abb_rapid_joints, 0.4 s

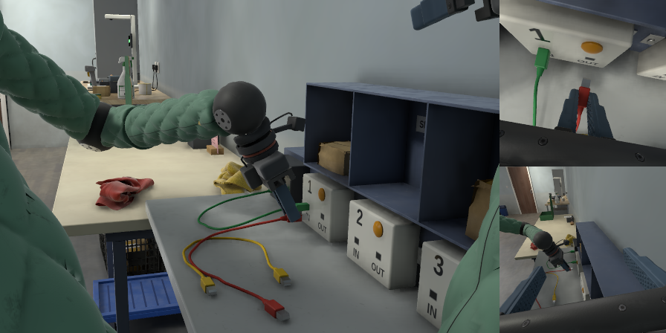R joints 18 29 20 128 -78 84 -38, 603 -311 374, 34 93 -16, 93 -31 20, 110. L joints 49 41 -69 127 -143 90 63, 642 74 53, 44 -10 -89, -22 -98 0, 14. Torso joints 729. Camera 175 -656 327, 46 86 -22, 89 -46 1
T_ROB_R: MoveAbsJ [17.8,29.2,19.6,128.2,-77.8,84.4,-38.4], vmax, fine, tool0;
T_ROB_R: g_MoveTo 110.0;
T_ROB_L: MoveAbsJ [49.4,40.7,-68.6,127.4,-143.2,89.9,62.8], vmax, fine, tool0;
T_ROB_L: g_MoveTo 13.7;
Set_torso [729.2];

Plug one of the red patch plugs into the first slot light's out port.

T_ROB_L: MoveAbsJ [49.3,40.1,-68.5,126.7,-143.7,90.5,63.9], vmax, fine, tool0;
T_ROB_L: g_MoveTo 0.0;
